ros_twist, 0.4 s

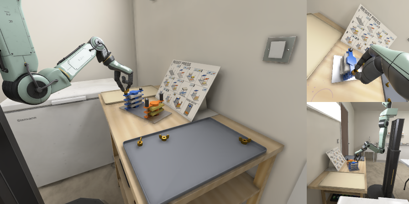R 439 203 140, 1 1 -100, 99 -17 1, 0, tips 12 41 146, 23 66 148, 8 53 79, -14 50 71. Base. Camera 247 -593 373, 39 84 -37, 90 -43 -2

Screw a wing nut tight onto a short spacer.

twist: {linear: {x: 0.001, y: -0.002, z: 0.000}, angular: {x: 0.00, y: 0.00, z: -0.73}}
gripper: {position: 0.007}
thumb: {thumb_x: -0.002, thumb_y: -0.017, thumb_z: 0.003}
index: {index_x: -0.004, index_y: 0.016, index_z: 0.003}
middle: {middle_x: 0.000, middle_y: 0.001, middle_z: 0.005}
ring: {ring_x: 0.000, ring_y: 0.001, ring_z: 0.006}
cmd_vel: {linear: {x: 0.000, y: 0.000}, angular: {z: 0.000}}
